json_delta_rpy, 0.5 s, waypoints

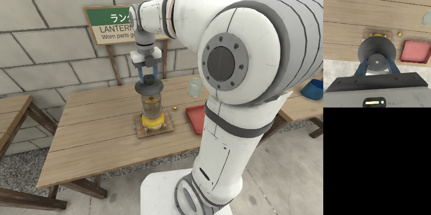R 477 148 350, 0 -1 -100, 32 -95 1, 53. Camera 2 141 676, 67 -7 -74, -11 -99 0

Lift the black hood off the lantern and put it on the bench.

{"arm": {"position": {"x": 8.7, "y": 117.2, "z": 28.4}, "rotation": {"roll": 0.2, "pitch": 0.0, "yaw": 0.0}, "grip": 0.39}}
